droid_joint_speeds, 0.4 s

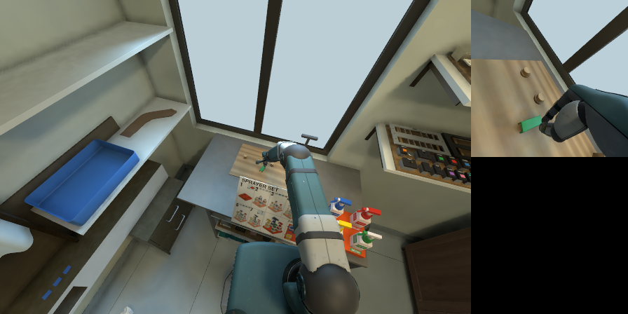R joints -9 84 62 2 -4, 717 121 77, -7 -6 -100, 97 22 -8, 0, tips 15 37 123, 17 50 125, 6 44 74. Torso joints 843. Base. Camera 14 187 1028, 60 11 -79, 19 -98 0

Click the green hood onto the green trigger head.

[-0.02, 0.03, 0.03, -0.19, -0.39, 0.84, -0.001, -0.050, 0.005, -0.006, 0.061, 0.008, 0.000, 0.000, 0.004, 0.000, 0.000, 0.000, 0.000]
